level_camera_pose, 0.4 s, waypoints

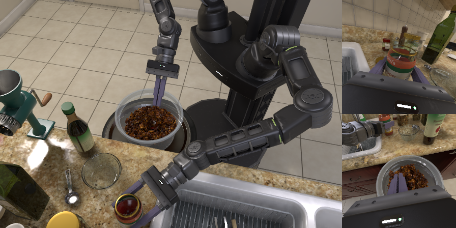R -48 754 632, -18 67 -72, -98 -3 21, 3. L -121 749 231, -78 20 -60, -61 0 79, 71. Camera 810, 0 79 61, 100 0 0
R488688408482567428402497521003 L470687308422520440439500579071

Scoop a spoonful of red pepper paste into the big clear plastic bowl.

R482689397484568428402499521000 L470687308422520441439500579061
